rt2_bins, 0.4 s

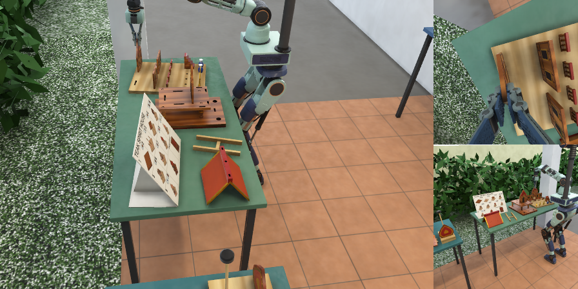R 688 -169 930, 0 0 -100, -99 16 0, 7. Base. Camera 590 1979 1903, -14 -76 -63, -99 15 4

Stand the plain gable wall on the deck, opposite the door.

0 120 159 174 128 128 130 255 128 128 128
